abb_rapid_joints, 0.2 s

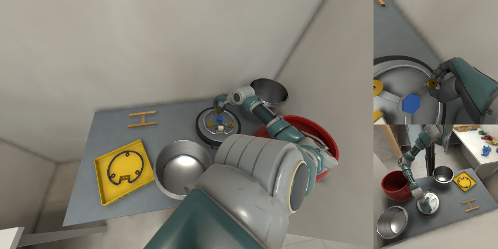R joints -38 44 41 96 58 -50 -5, 313 -580 102, 0 0 -100, 94 -34 0, 18, tips 14 31 124, 24 65 126, 6 62 125, -10 41 57, -22 41 52. Torso joints 774. Base. Head -48 56. Camera 97 -59 733, 37 -41 -83, -74 -67 0
MoveAbsJ [-38.3,43.9,40.9,95.6,57.5,-49.9,-4.7], vmax, fine, tool0;
g_MoveTo 17.7;
Set_thumb [13.9,30.8,123.6];
Set_index [23.6,64.8,125.7];
Set_middle [6.3,62.2,124.6];
Set_ring [-9.7,41.0,57.2];
Set_little [-21.5,40.5,52.4];
Set_torso [774.0];
Set_base [0.0,0.0,0.0];
Set_head [-48.0,55.9];

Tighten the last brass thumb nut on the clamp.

MoveAbsJ [-30.0,36.0,39.3,102.2,29.6,-61.3,26.3], vmax, fine, tool0;
g_MoveTo 3.1;
Set_thumb [18.8,50.2,117.1];
Set_index [21.9,52.3,121.7];
Set_middle [5.9,55.2,121.3];
Set_ring [-9.7,41.5,56.7];
Set_little [-21.3,41.0,51.6];
Set_base [0.0,0.1,0.0];
